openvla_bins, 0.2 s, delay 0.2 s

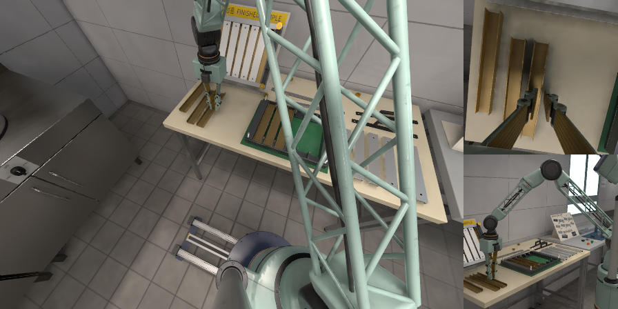R -91 -261 855, 0 52 85, 93 31 -19, 18. Base. Camera 634, 0 -51 -86

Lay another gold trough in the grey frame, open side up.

128 128 128 128 128 128 26 128 128 128
